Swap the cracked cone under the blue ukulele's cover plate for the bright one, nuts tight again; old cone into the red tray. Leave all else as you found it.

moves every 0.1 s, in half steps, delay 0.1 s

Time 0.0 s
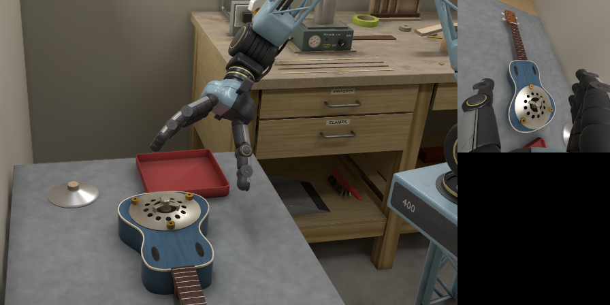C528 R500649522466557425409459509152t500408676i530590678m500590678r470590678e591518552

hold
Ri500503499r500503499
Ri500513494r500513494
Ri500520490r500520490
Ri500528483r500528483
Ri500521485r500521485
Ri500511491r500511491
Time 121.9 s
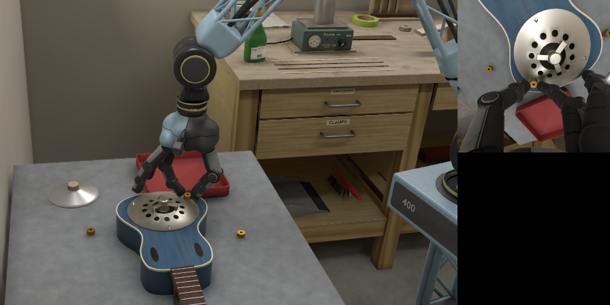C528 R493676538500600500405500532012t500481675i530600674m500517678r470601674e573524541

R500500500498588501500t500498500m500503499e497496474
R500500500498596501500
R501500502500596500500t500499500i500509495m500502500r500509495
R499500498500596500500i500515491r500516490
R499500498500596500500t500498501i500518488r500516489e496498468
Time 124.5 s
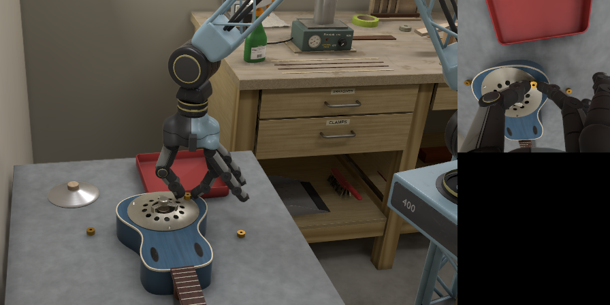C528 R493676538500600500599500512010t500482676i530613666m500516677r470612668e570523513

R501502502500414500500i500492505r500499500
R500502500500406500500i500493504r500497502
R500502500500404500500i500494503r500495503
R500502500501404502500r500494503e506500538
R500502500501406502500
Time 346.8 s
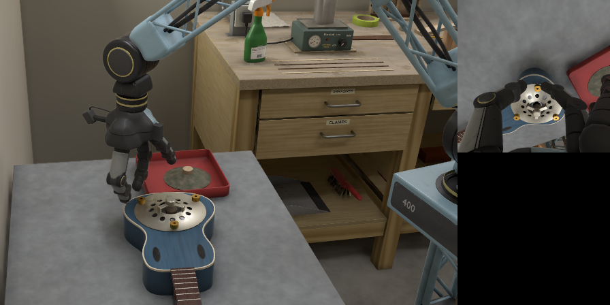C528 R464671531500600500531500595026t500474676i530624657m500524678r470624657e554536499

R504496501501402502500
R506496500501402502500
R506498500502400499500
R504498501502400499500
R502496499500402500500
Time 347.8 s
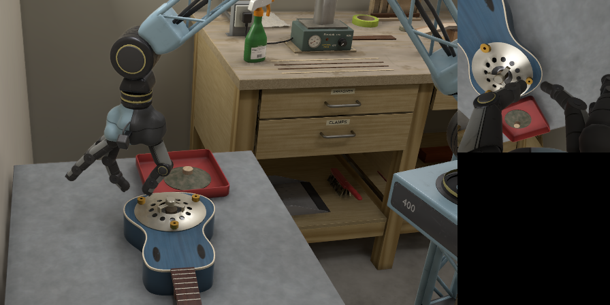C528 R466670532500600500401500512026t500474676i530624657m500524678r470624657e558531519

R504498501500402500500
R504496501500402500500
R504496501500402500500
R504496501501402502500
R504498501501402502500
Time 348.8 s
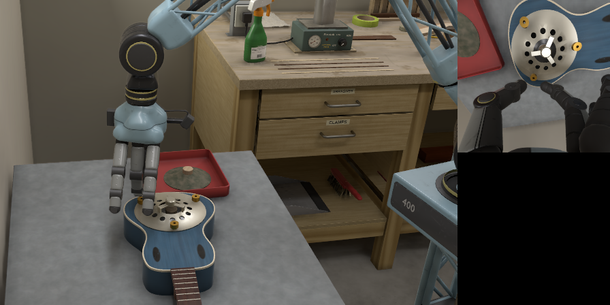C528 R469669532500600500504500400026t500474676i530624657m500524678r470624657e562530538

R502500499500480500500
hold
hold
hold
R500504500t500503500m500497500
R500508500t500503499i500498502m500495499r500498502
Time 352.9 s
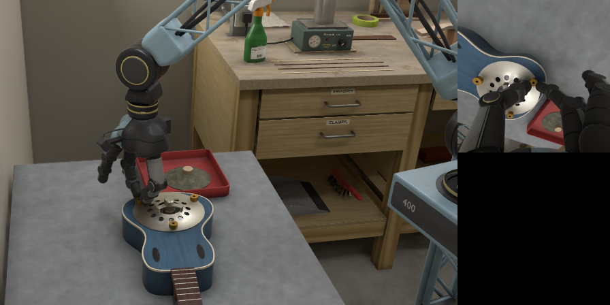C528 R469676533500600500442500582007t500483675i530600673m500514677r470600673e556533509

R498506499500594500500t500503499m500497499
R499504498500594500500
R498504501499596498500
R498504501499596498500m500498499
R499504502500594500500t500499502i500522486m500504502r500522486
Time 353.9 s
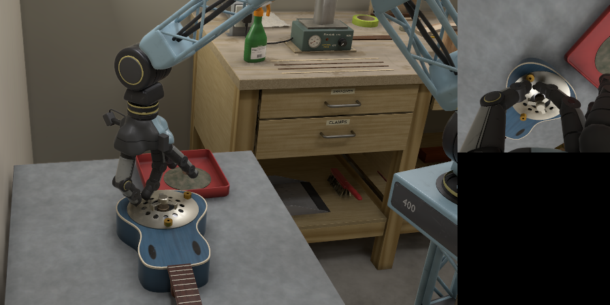C528 R469676532500600500564500577005t500484676i530623658m500512677r470624657e553537492

R500500500
Rm500504502
hold
Rm500502500
Rm500502500
hold
R500500500t500496500m500505501
R500498500t500491500m500510501
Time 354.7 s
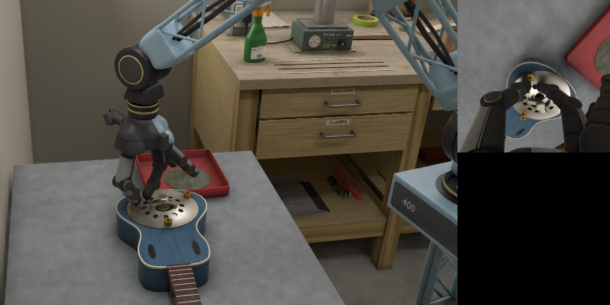C528 R469676532500600500564500577008t500483676i530624657m500515678r470625657e554537492

R500496500t500488500m500513501
R500494500t500492499m500511500
R500492500t500497500m500504500
R500490500t500501500m500498500
R498484501500494500500t500501500m500496500
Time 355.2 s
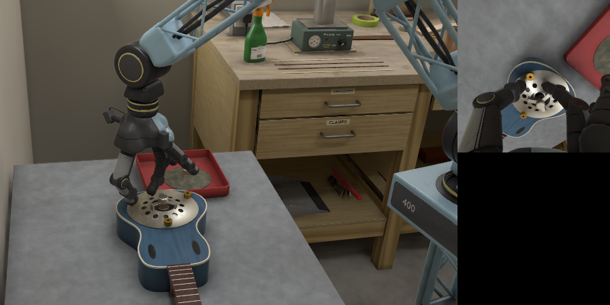C528 R469674532500600500564500577031t500473676i530624657m500527678r470625657e554537492

R498480501500486500500
R494482502500462500500
R490488503500434500500
R486490504500416500500
R488492503500412500500
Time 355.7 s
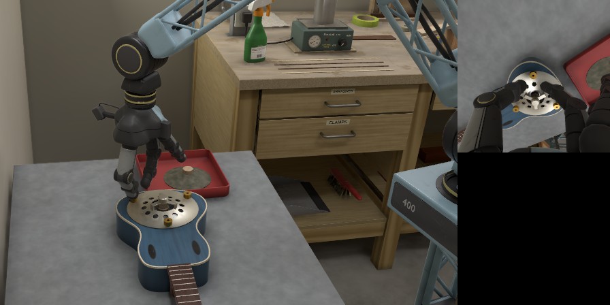C528 R468670533500600500535500594026t500474676i530624657m500524678r470625657e556535495

R488492501501416502500
R488494501501426502500
R492494502500446500500
R496496501500464500500
R498498501500482500500
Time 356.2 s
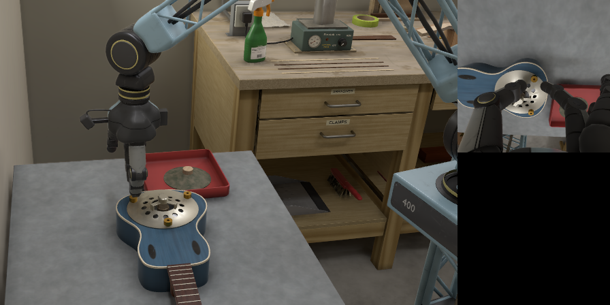C528 R465669533500600500472500596026t500474676i530624657m500524678r470625657e556533504

hold
hold
R500504500500500500500t500501500m500499500
R501510502500498500500t500502499m500497499
R501520502500496500500t500505499i500497503m500493498r500498502
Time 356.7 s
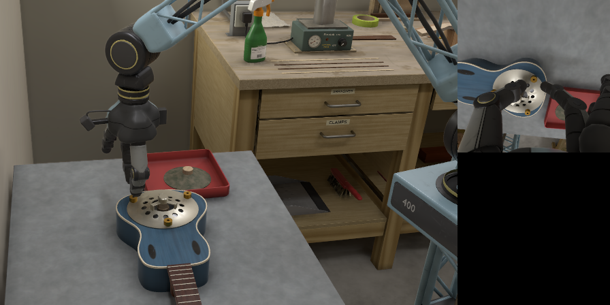C528 R465669533500600500466500594026t500474676i530624657m500523678r470625657e556533505

R501526502500494500500t500501500i500501500m500499500r500499500
R501526502t500503499i500499501m500496499r500499501
R501524502t500500501i500501499m500502501r500502498
R500518500i500501499r500504496
R500512500t500500501m500500501r500503498
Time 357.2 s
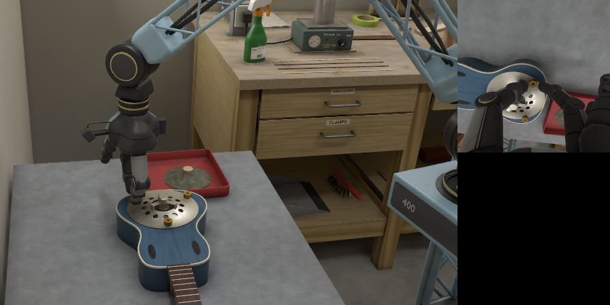C528 R465675534500600500464500593019t500477676i530624658m500520678r470623659e553535506

Rt500504500m500496500
Rt500506500m500495500
R500502500m500495500
Rt500502499m500498499
Rt500504498i500496503m500494497r500496503
Rt500506497i500493506m500490496r500493506
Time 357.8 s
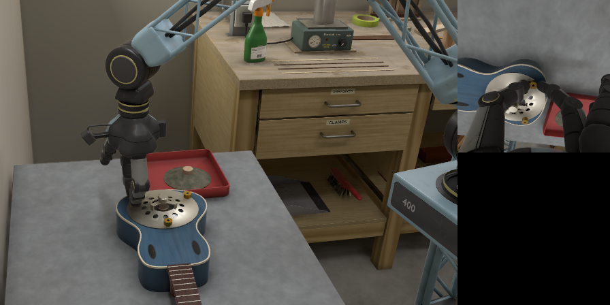C528 R465676534500600500464500593013t500480676i530625657m500517678r470624657e552536506

R500502500i500493506m500491497r500492506
R500502500500502500500t500507498i500492506m500491497r500492506
R500502500500518500500t500505498i500492506m500493497r500492506
R500502500500536500500t500506498i500492506m500492497r500492505
R500504500500548500500i500492505m500491497r500492505
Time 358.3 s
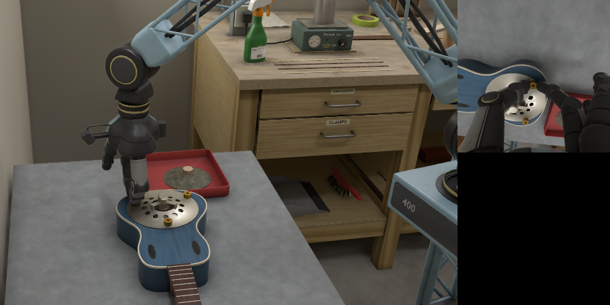C528 R465676534500600500468500595011t500481676i530614665m500515677r470614665e552536505

R500504500500554500500i500492505r500492505
R500502500500558500500i500492505r500492504
R502502499500558500500i500492505r500492504
R502502499500558500500i500493504r500493504
R500502500500558500500
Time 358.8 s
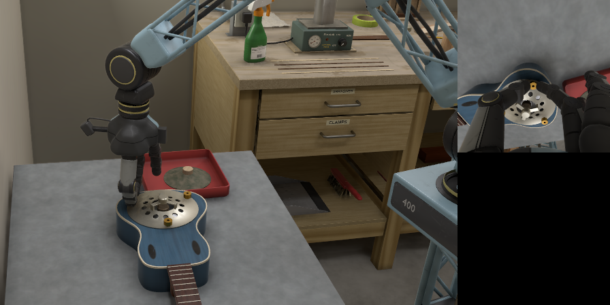C528 R465676534500600500515500599010t500481675i530602673m500515677r470601672e551538499

R500502500499558498500r500496503
R500504500499558498500
R500504500500558500500
R502504499500554500500
R501504498500534500500
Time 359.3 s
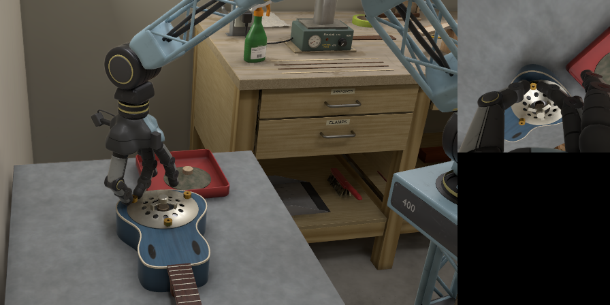C528 R465676534500600500561500579011t500481675i530598675m500515677r470596676e550540493

R501502498500514500500
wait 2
Rt500504499m500493498r500499500
R499500498t500501499m500498499
R499498498t500499500m500501500r500501500
R502500499499496498500r500501500
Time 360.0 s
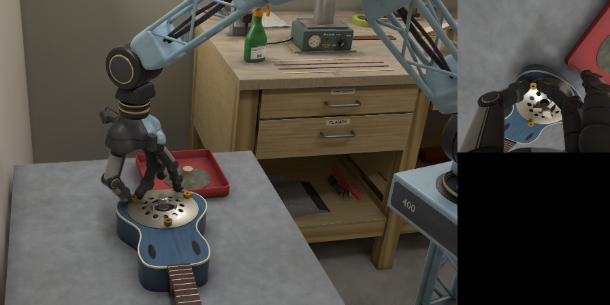C528 R465676534499600500573500569011t500481675i530598675m500516678r470595676e550541491

R502500499500474500500t500499500
R500498500500448500500t500498500m500501500
R500498500500424500500t500497500m500502500
R500500500500410500500m500502500
R500500500501402502500t500499500i500502499r500502499
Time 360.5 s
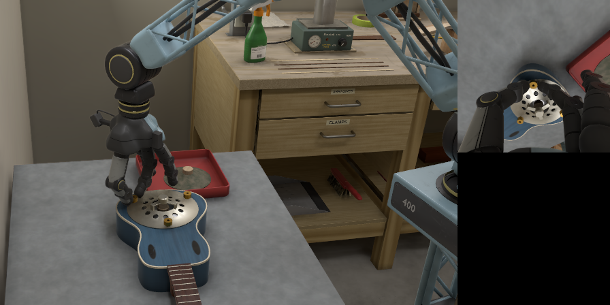C528 R465676533500600500546500589016t500479675i530598675m500518678r470596676e551539495

R500500500501400502500i500514492m500502500r500515492
R500498500500414500500t500499500i500516490r500517490
R500498500500434500500i500515490r500515490
R500498500500462500500i500512491m500501500r500511492
R502500499500484500500i500512490m500500501r500513489
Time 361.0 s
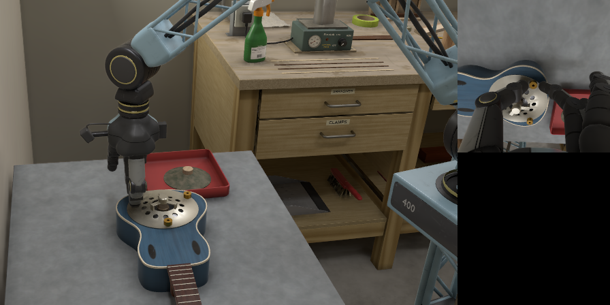C528 R465676534500600500470500595019t500477675i530613667m500520678r470611668e552536505

Rt500504500m500496500
Rm500495500
Rm500494500
Rt500504500
Rt500501500i500500501m500497499
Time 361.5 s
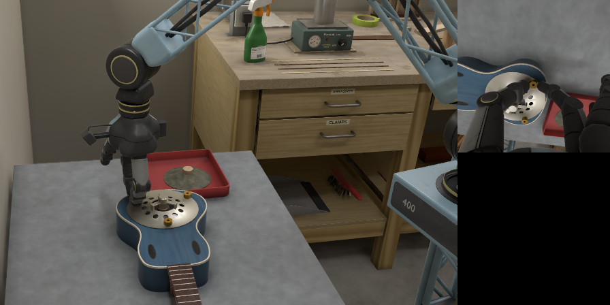C528 R465676534500600500463500593013t500480676i530625657m500517679r470624657e552536506

Rt500503499i500495504m500493497r500498502
Rt500505497i500493506m500490495r500495505
Ri500489509r500492506
R500502500t500507498i500493505m500490496r500492506
Ri500495503r500492506
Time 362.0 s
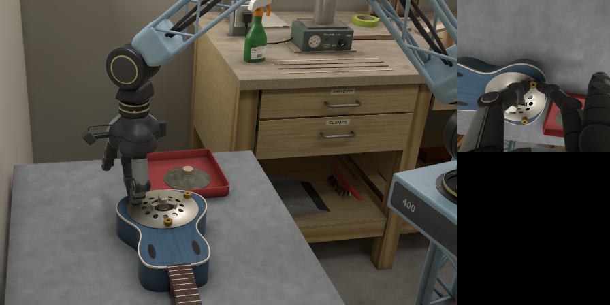C528 R465676534500600500463500593010t500481675i530613667m500515677r470618662e552536506

R499502498500514500500i500498501r500492505
R500502500500532500500t500506498i500501499r500492505
R500504500500546500500i500503498r500492505
R500504500500554500500r500493504
R500504500500556500500r500493504
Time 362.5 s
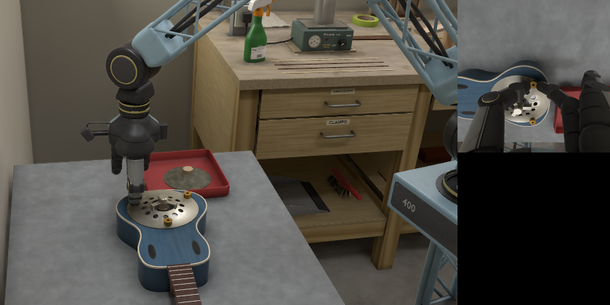C528 R465676534500600500486500599010t500482675i530604673m500515678r470606670e552536503

R498504501500558500500r500493504
R498504501500558500500
R500502500500558500500r500495503
R502502499500558500500r500495503
R502504499500558500500
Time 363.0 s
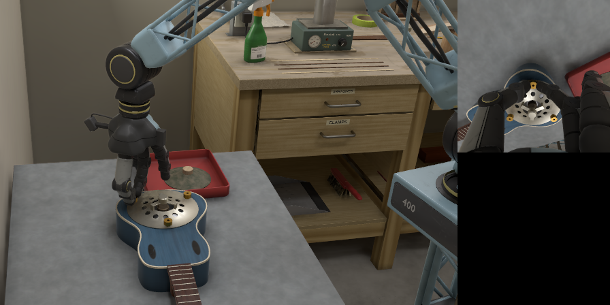C528 R465676534500600500536500593009t500482675i530604673m500515677r470598675e551538497

R500504500499558498500
R500504500499556498500
R498504501500542500500
hold
hold
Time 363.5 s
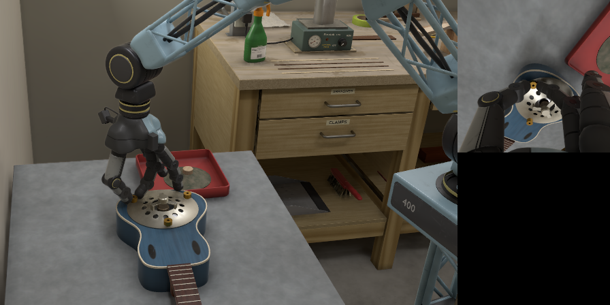C528 R465676534500600500572500569010t500482675i530604673m500515677r470595676e550541491

R500502500m500491497
Rt500502499i500502499m500496499
Rt500499500i500501500m500501500
R500502500500496500500
R500500500500476500500t500499500
R500500500502450499500t500499500m500501500
R500500500502424499500t500497500i500502499m500502500r500502499
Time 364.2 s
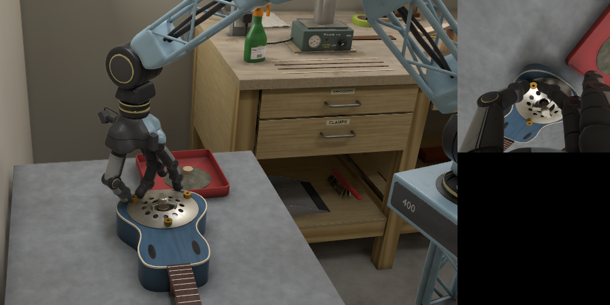C528 R465676533500600500568500574012t500481675i530604673m500517678r470595676e551540492

R499500498500408500500m500503500
R498500501500402500500
R501500502500400500500i500507495m500502500r500510495
R500500500500414500500i500510493r500518489
R500496500499434502500i500510493r500519488
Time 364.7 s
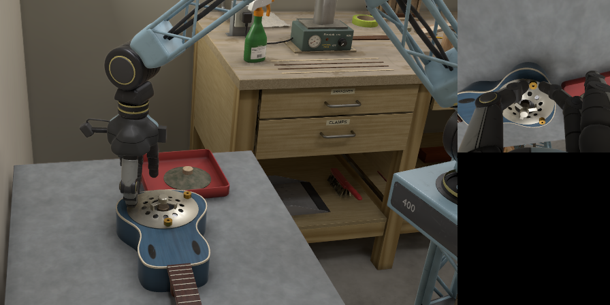C528 R465676534500600501495499600018t500478675i530607671m500520678r470598675e552537501

R500498500498462501500i500510493m500501500r500516489
R502500499500486500500t500499501i500511491r500514490
R500502500500498500500t500503501m500497501
Rm500496500
Rt500505500m500495500
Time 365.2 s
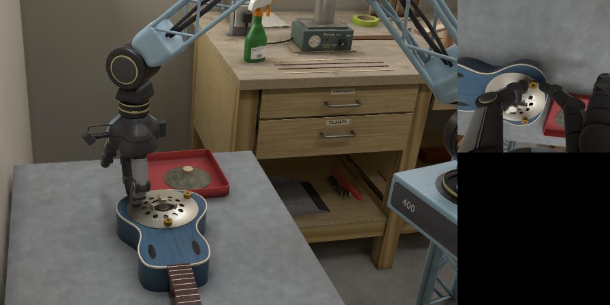C528 R465676533500600500463500593019t500478676i530622660m500520678r470623658e552536506

Rt500502499i500502498m500498499
Rt500504498i500499500m500494498r500497502
Rt500506497i500495504m500490496r500493506
Ri500492506r500493506
R500502500t500506498i500493505r500492506
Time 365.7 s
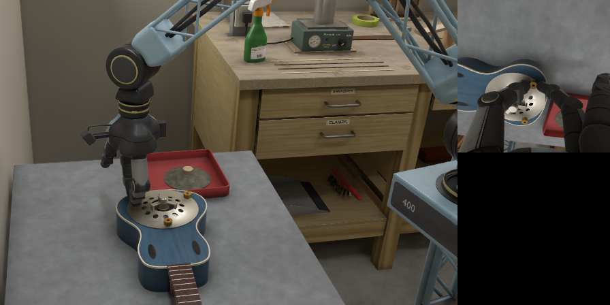C528 R465676534500600500463500593011t500481675i530618662m500516677r470621660e552536506

R500502500500514500500i500496503r500492506
R500502500500532500500i500499501r500492506
R500502500500546500500r500492505
R500502500500552500500i500501499r500492505
R500502500500556500500r500492505
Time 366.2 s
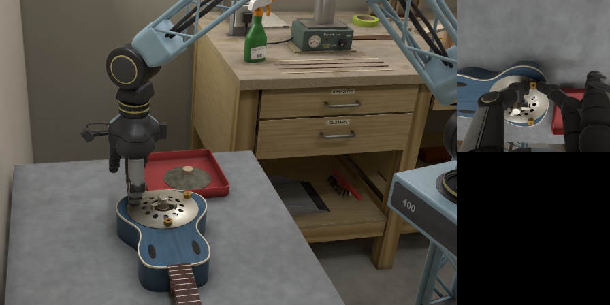C528 R465676534500600500482500598011t500481675i530608670m500515677r470610669e552536503

R500502500499558498500r500492505
R502502499499558498500i500497502r500494503
R500504500500556500500i500495503r500497501
R502504499500556500500
R500504500500558500500i500498501r500497501
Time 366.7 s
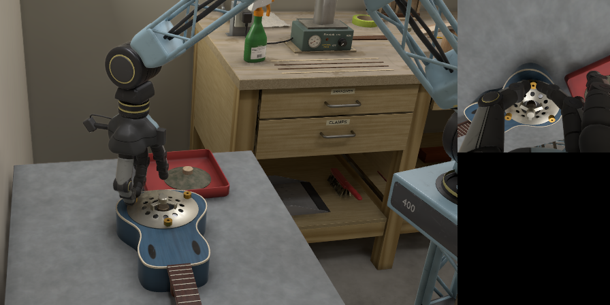C528 R465676534500600500531500595009t500482675i530606671m500515677r470599675e551538497

R500504500499558498500i500498501r500496502
R500504500501556498500t500504499i500499500m500495499r500499500
R502504499502542499500t500503499i500501499r500504498
Rr500507497
Rr500507497
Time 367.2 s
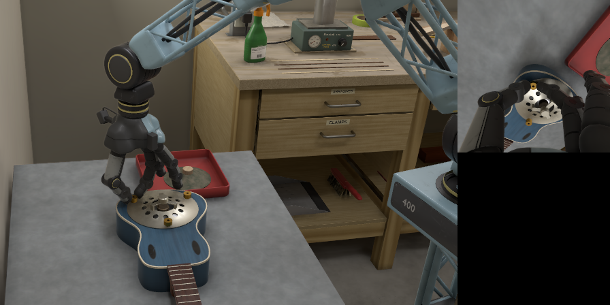C528 R465676534500600500571500570010t500482675i530603673m500515677r470597675e550541491

hold
Ri500501499m500495498r500502498
Rt500501499m500498499r500499500
R499502498t500499500i500499500m500501500r500499501
Ri500500501
R502500499t500499500
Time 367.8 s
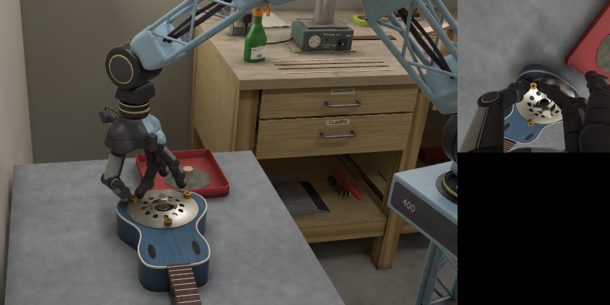C528 R465676534500600500573500569011t500481675i530604671m500516677r470604672e550541490

R502500499500482500500t500498500m500501500
R502500499500456500500t500497500m500502500
R500500500500430500500
R501498502500412500500i500500499m500502500
R501498502500404500500i500502498r500502498
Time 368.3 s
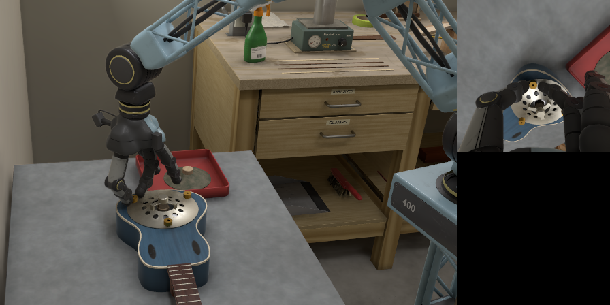C528 R465676533500600500551500586016t500479675i530605672m500518678r470603673e551539494

R500500500500400500500i500509494r500511493
R499500498500408500500t500499501i500515490m500501501r500514491
R500498500500428500500i500514490r500514490
R500498500498454501500i500510492m500501500r500508493
R500500500498478501500i500506495r500505496
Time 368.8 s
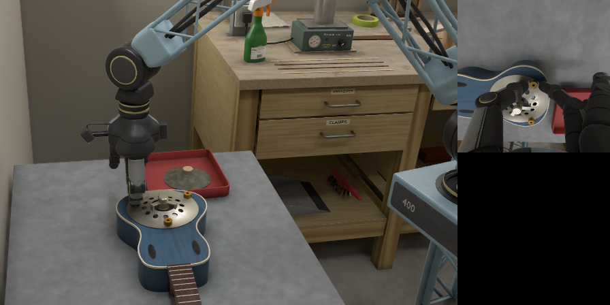C528 R465676534500600501473500596020t500477676i530618663m500520678r470616664e552536504

Rt500503500i500505495m500496500r500508493
Rt500505500m500495500r500508493
Rt500505500i500503497
Rt500501500m500499500
Rt500502499i500503497m500495498r500501499
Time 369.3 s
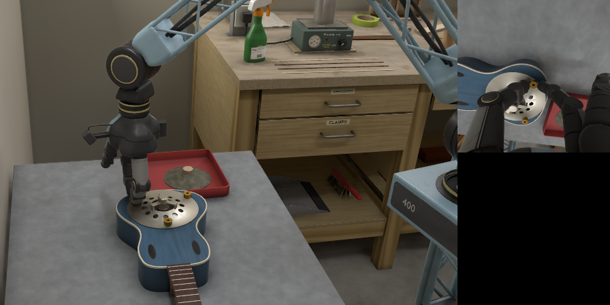C528 R465676534500600500463500593013t500481676i530620661m500517678r470622659e552536506

Rt500505498i500499501m500491496r500497502
Ri500495504m500490496r500493506
R500502500t500506498i500493505m500490497r500492506
R500502500500508500500i500493505r500494505
R500502500500526500500i500492505r500495504
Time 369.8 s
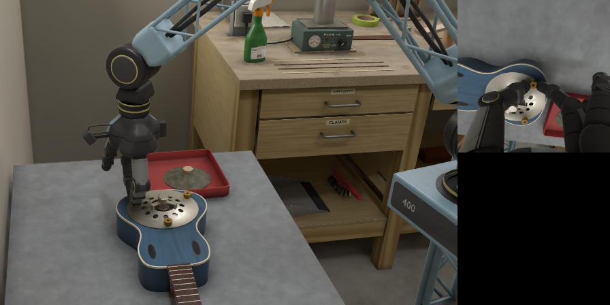C528 R465676534500600500464500593010t500482675i530614666m500515677r470613667e552536506

R502502499500542500500i500492505r500494504
R502502499500552500500i500492505r500496502
R500504500500556500500i500492505
R500504500502556499500
R498504501502558499500
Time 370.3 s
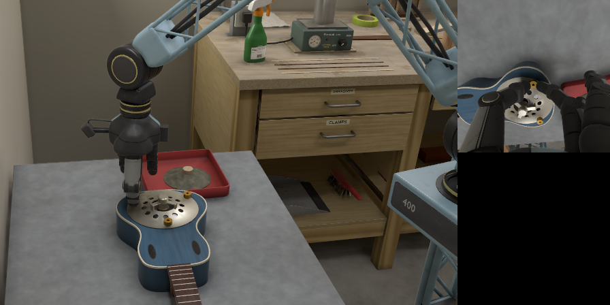C528 R465676534500600500503500600010t500481676i530602673m500515678r470602674e552537501

R498502501500558500500
R500502500500558500500
R500504500499558498500
R500504500499558498500
R500504500500558500500
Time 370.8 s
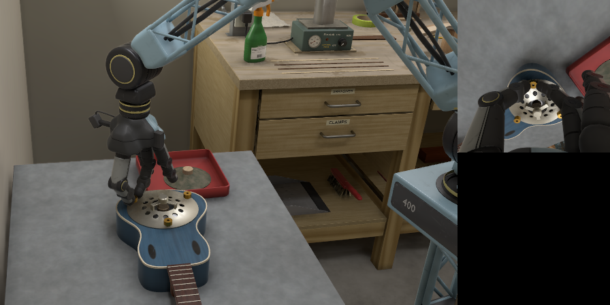C528 R465676533500600500552500585010t500482675i530600675m500515678r470602674e551539494

R500504500500548500500
R502504499
R501504502500508500500
hold
hold
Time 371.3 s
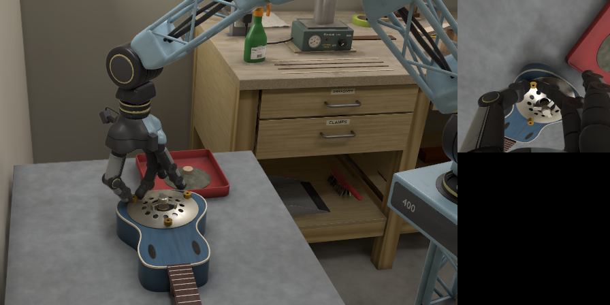C528 R465676533500600500573501569010t500482675i530600675m500515678r470602674e551541491

Rt500503499m500495498r500504498
R501502502t500501500m500499500r500501500
Rt500499500m500501500
R501502502500496500500
R501500502502474499500t500499500m500501500
R499500502502450499500t500499500m500501500
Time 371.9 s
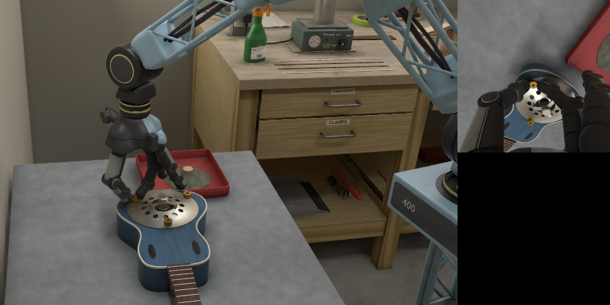C528 R465676533500600500572501570013t500480676i530600675m500516678r470601675e551540491

R498500501500426500500t500497500i500504497m500505500r500506497
R498500501500408500500t500496500
R501500502500402500500i500504498m500503500
R500500500500402500500t500499500i500511493r500511493
R500500500500418500500i500515490r500514490
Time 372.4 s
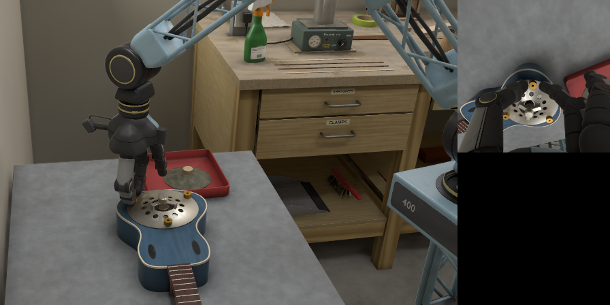C528 R465676534500600500513500599021t500477676i530604672m500521678r470605672e551538499

R500498500501438502500i500513490r500513490
R499498498501466502500i500510492r500510492
R502498499500486500500t500501500i500508493m500499500r500508493
R500500500t500504500i500506495m500496500
Rt500505500m500495500
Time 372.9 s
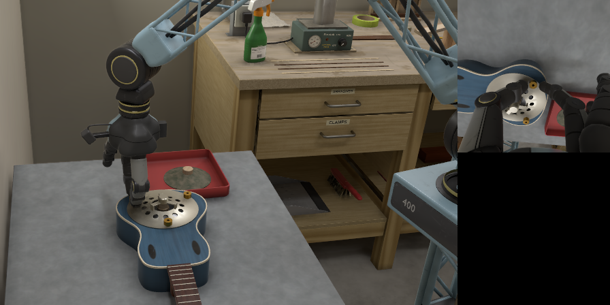C528 R465676534500600501466499594021t500477676i530621660m500521678r470622659e552536505

R500502500t500505500m500495500
Rt500502500m500499500
Rt500502499i500499501m500496498r500499501
Rt500505498i500494505m500492497r500493506
Ri500493506m500490496
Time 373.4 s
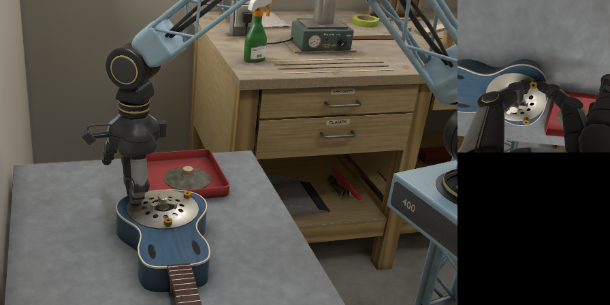C528 R465676534500600500466500594012t500481676i530624657m500516678r470624657e552536505

Rt500506498i500492506r500492506
Ri500492506r500492506
R500502500500502500500t500506498i500492506r500492506
R500502500500518500500i500492505r500492505
R500502500500538500500i500492505r500492505
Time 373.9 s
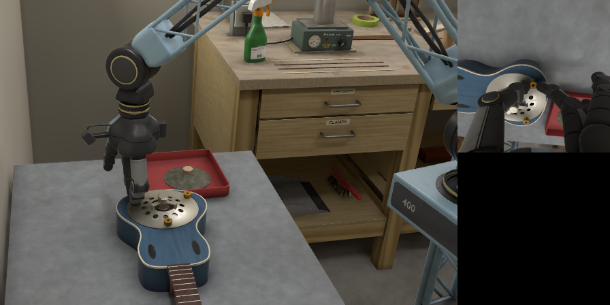C528 R465676534500600500468500595010t500481675i530612667m500515677r470612667e552536505

R500502500500554500500i500492505r500492505
R500502500500564500500i500492505r500492505
R500504500500568500500i500492504r500492504
R500504500500568500500i500493503
R500502500500568500500i500494503m500492498r500496502
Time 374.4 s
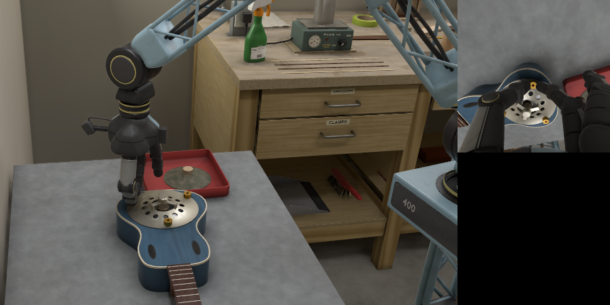C528 R465676534500600500519500598010t500481675i530599674m500515677r470599674e551538499

R500502500499568498500r500496502
R500504500499568498500
R500504500500566500500
R502504499500546500500
hold
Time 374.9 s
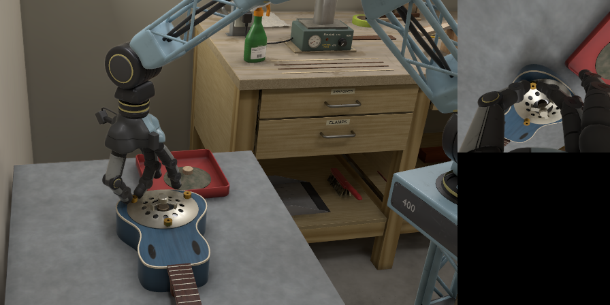C528 R465676534500600500570500572010t500482675i530595676m500515677r470595676e550540492

hold
Rt500505498m500493497
R501502498t500502499m500497499
Rt500499500m500501500
R502502499500496500500
R502502499500478500500t500499500m500501500
R502500499500452500500t500499500
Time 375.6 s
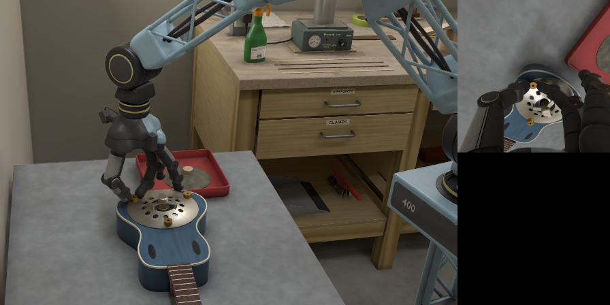C528 R465676534500600500572500570012t500481675i530595676m500516678r470595677e550541491

R500500500500426500500t500497500m500502500
R500500500500414500500t500497500m500503500
R500500500501424502500
R500500500501446502500t500501500i500530480m500499500r500530480
R501500498500472500500t500504500m500496500
